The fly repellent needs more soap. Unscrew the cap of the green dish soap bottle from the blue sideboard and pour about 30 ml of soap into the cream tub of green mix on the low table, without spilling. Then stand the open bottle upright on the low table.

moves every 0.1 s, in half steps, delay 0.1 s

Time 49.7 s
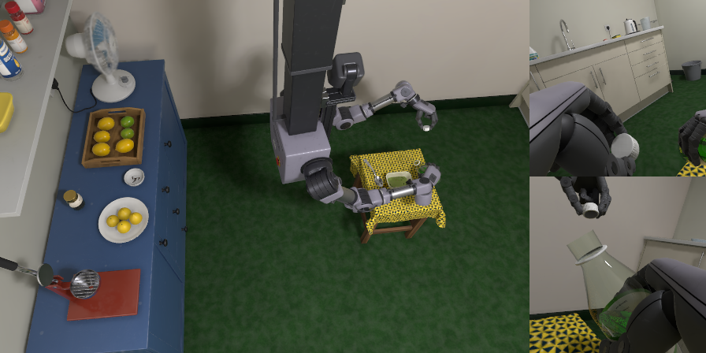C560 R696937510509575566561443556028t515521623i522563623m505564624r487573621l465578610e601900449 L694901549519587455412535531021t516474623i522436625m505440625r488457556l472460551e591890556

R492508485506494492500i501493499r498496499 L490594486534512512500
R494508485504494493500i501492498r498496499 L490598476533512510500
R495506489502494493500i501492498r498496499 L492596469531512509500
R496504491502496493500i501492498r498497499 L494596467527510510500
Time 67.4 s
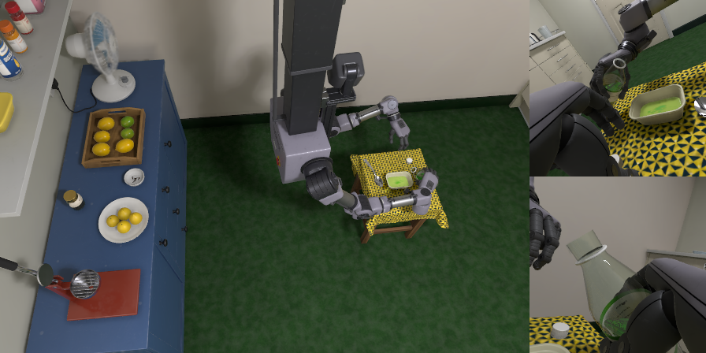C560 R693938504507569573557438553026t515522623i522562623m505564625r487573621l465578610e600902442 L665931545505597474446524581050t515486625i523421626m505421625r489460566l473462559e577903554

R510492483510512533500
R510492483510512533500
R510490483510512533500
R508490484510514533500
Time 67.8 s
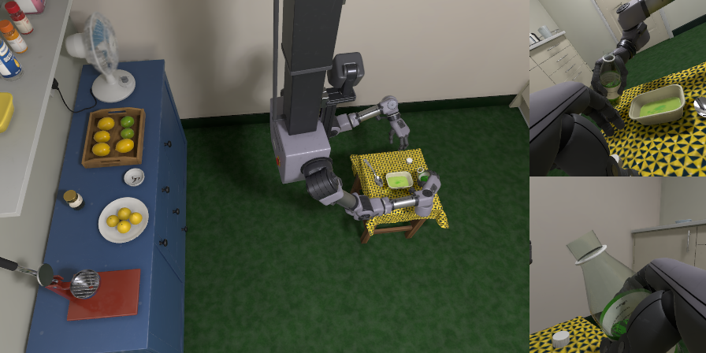C560 R694937501496563578576451544026t515522623i522562623m505564625r487573621l465578610e602901440 L665931545505597474446524581050t515486625i523421626m505421625r489460566l473462559e577903554

R508492482510514533500
R506492482510514533500
R508492482512514532500
R508496482512514532500
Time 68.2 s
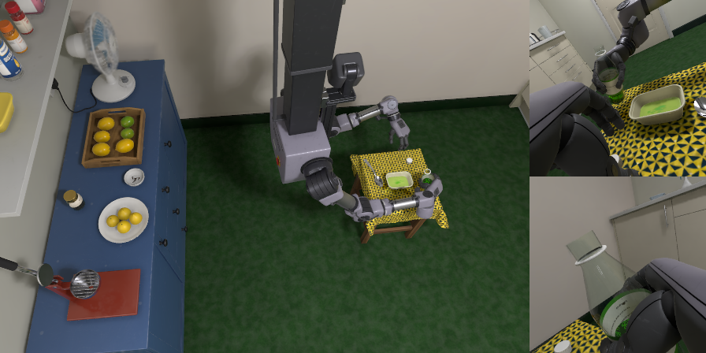C560 R696934497489554583590469532026t514522623i522562623m505564625r487573621l465578610e601902439 L665931545505597474446524581050t515486625i523421626m505421625r489460566l473462559e577903554

R508500482510514531500
R506504484509512527500
R505518488507508521500
R502530493503506514500
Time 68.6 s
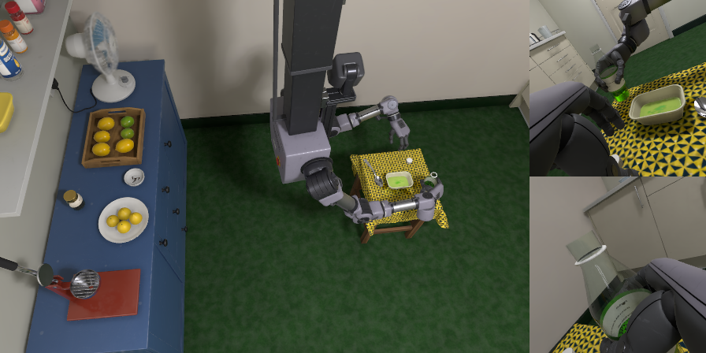C560 R697934494486544589597489520026t514522623i522562623m505564625r487573621l465578610e600902437 L665931545505597474446524581050t515486625i523421626m505421625r489460566l473462559e577903554

R501532498
R500526500500500502500
R502514500
hold
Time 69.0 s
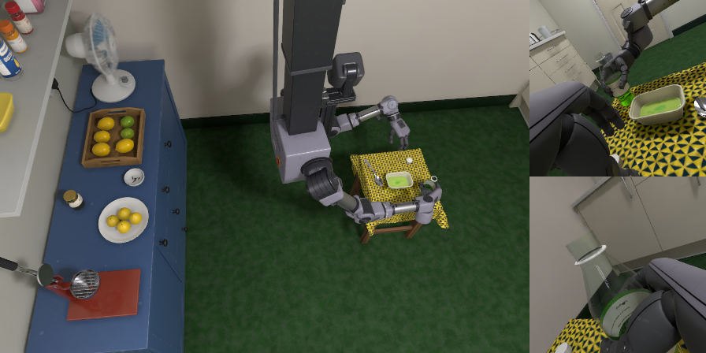C560 R697940493486541590598495518026t515522623i522562623m505563625r487573621l465578610e602901437 L665931545505597475446524581050t515486625i523421626m505421625r489460566l473462559e577903554

hold
hold
hold
hold
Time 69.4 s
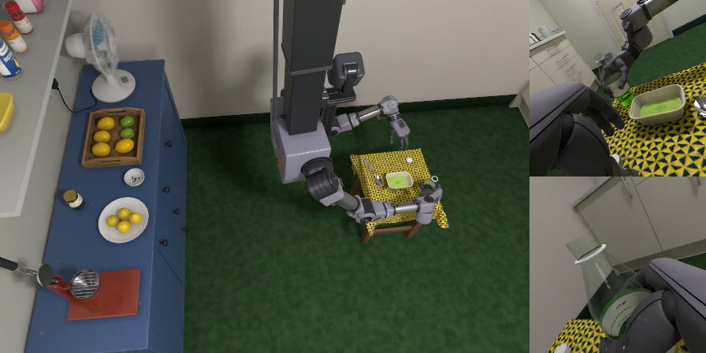C560 R698940493486541590598495518026t515522623i522562623m505563625r487573621l465578610e603900437 L665931545505597474446524581050t515486625i523421626m505421625r489460566l473462559e577903554

hold
hold
hold
hold
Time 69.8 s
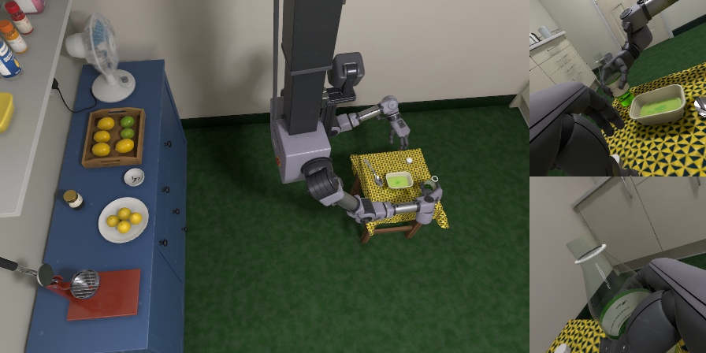C560 R698940493486541590598495518026t515522623i522562623m505563625r487573621l465578610e603900437 L666931545505597474446524581050t515486625i523421626m505421625r489460566l473462559e577903554

hold
Rt501516497i499493499m500495499r500498500
Rt500504500i500498500m500499500r500499500
Rt500499500i500501500m500501500r500501500
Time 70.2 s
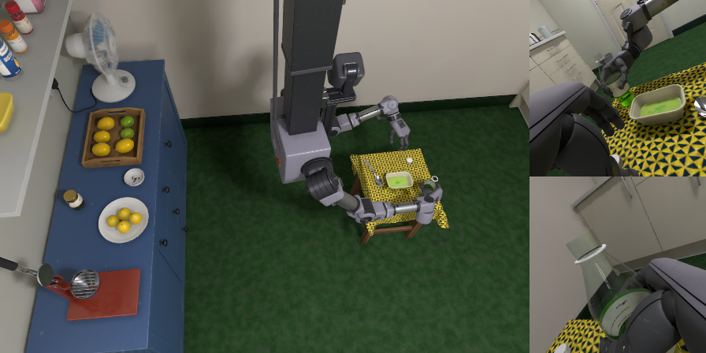C560 R698940493486541590598495518026t515522623i522562623m505563625r487573621l465578610e603900437 L666931545505597474446524581050t515486625i523421626m505421625r489460566l473462559e577903554

Rl500501500
Rm500501499r500502500l500502500
Rt500502500i500500499m500501500
Rt500499500i500503500m500504500r500504500l499504500
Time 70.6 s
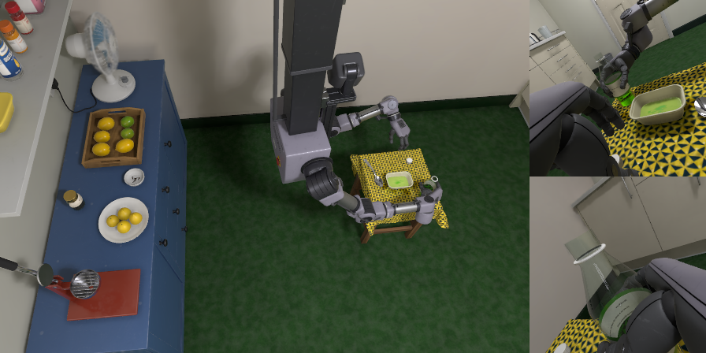C560 R698940493486541590598495518032t516518623i522565624m505565625r487575621l465579610e603900437 L666931545505597474446524581050t515486625i523421626m505421625r489460566l473462559e577903554

Rt499494500i501512501m500512500r499507500l498507500
Rt499488501i502519502m500518500r499510500l499507500
Rt499485501i502523501m500517500r499512501l498507499
Rt500487501m500514500r499512501l498510496
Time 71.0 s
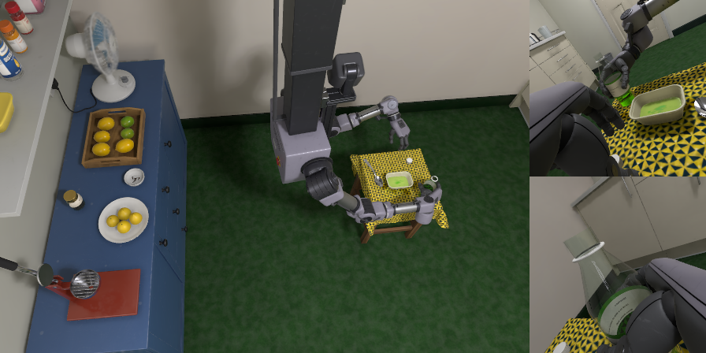C560 R697941493486541590598495518049t515513623i523576625m505576625r486582621l464587610e603901437 L665931545505597474446524581050t515486625i523421626m505421625r489460566l473462559e577903554

Rt500489500i501510500m500511500r499511500l498511495
Rm500508500r499508500
Rt500497500r500504500
R499500496t500499500i500501500m500503500
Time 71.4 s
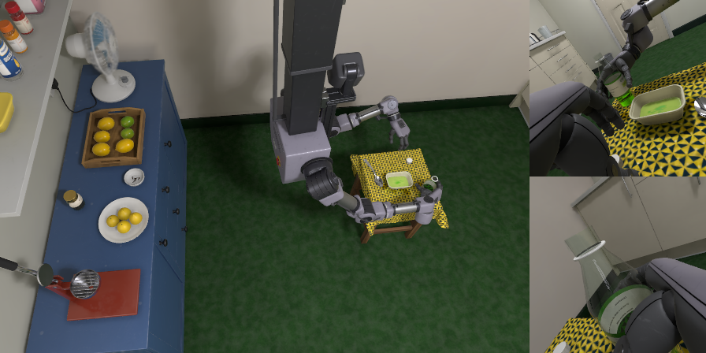C560 R697941493486541590598495518081t515497624i525594625m505592625r485596622l462595607e603901437 L665931545505597474446524581050t515486625i523421626m505421625r489460566l473462559e577903554

R501496479t500496500i500504500m500505500r500504500l499506497
R504490458t500493500i500505501m500508500r499507500
R506480435t500492499i500505501m500509500r499508500l499506497
R507472420t500496499i500504500
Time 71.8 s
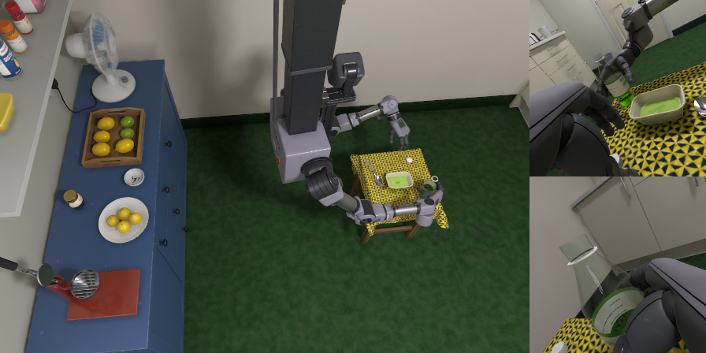C560 R698940489486542590598495518090t515493624i525598625m505598625r484601622l461599605e603901434 L665931545505597475446524581050t515486625i523421626m505421625r489460566l473462559e577903554

R506464416i500504499r500501500
R505460420t501501501
R504458431
R503460446
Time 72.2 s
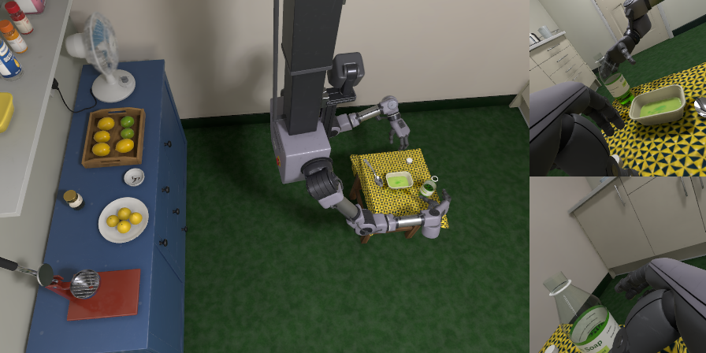C560 R699933471486542590598495518096t515489623i526603625m505604625r484605622l460602603e602901422 L665931544505597474446524580050t515486625i523421626m505421625r489460566l473462559e577903554

R502466460
R503476472l500499501
R502488485
hold
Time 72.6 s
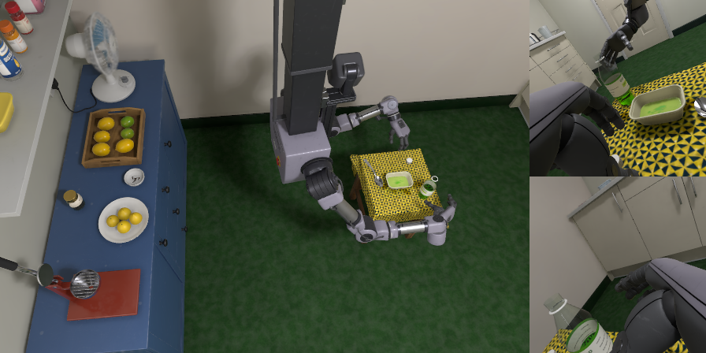C560 R700925461486542590598495518096t515489624i526604625m505604625r484605622l460602603e601899414 L665931544505597474446524580050t515486625i523421626m505421625r489460566l473462559e577903554

hold
hold
hold
hold
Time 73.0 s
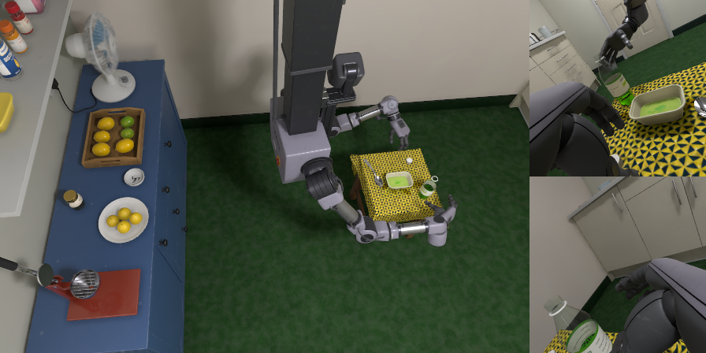C560 R700925461486541590598495518096t515489624i526604625m505604625r484605622l460601604e602899414 L665931545505597474446524581050t515486625i523421626m505421625r489460566l473462559e577903554

hold
hold
hold
hold
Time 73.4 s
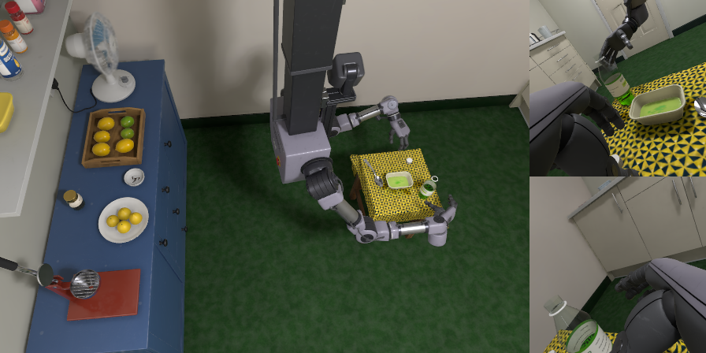C560 R700925461486541590598495518096t515489624i526604625m505604625r484605622l460601604e602899414 L665931545505597474446524581050t515486625i523421626m505421625r489460566l473462559e577903554

hold
hold
hold
hold
